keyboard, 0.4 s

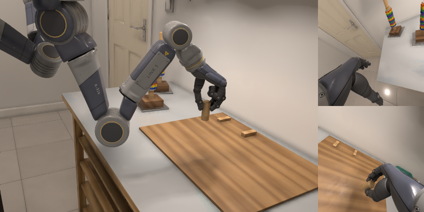R 160 310 804, 1 100 0, 98 -1 22, 16, tips 14 27 124, 23 58 125, 6 57 125, -10 42 56, -22 42 51. L -411 261 1269, 0 100 0, -41 0 -91, 96, tips 15 12 123, 21 -106 124, 4 -106 125, -13 -107 122, -28 -104 102. Base. Camera 501, 2 37 93, 100 -5 0

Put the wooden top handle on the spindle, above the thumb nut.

R> a32 r31 w85 q8 x15
